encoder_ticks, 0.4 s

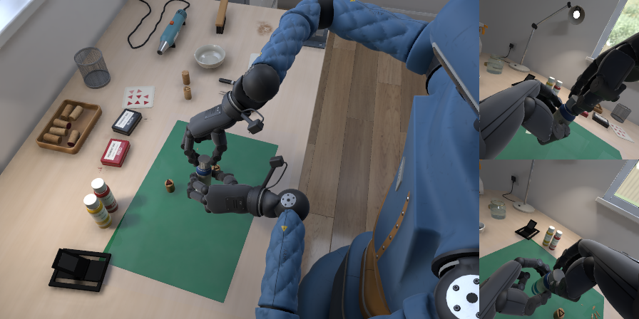R joints 100 30 -87 110 53 -68 81, 576 -15 158, 3 24 -97, 98 18 7, 19, tips 17 28 123, 25 65 124, 6 64 124, -14 43 57. L joints 60 24 -80 117 -23 -84 145, 576 3 109, 66 -61 -43, -73 -66 -18, 28, tips 17 -23 124, 25 -67 125, 6 -68 125, -14 -43 57. Torso joints 232. Camera 369 458 863, 15 -56 -81, -97 -25 -1
3181,2384,1054,3298,2646,1271,2966,19,17,28,123,25,65,124,6,64,124,-14,43,57,2725,2317,1137,3382,1788,1088,3693,28,17,-23,124,25,-67,125,6,-68,125,-14,-43,57,232

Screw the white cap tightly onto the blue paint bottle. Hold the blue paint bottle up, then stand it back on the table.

3194,2229,1076,3189,2700,933,3388,4,21,56,113,24,51,119,6,50,118,-13,43,57,2694,2218,1132,3316,1680,934,3709,13,20,-52,114,24,-51,120,6,-53,119,-14,-43,57,231
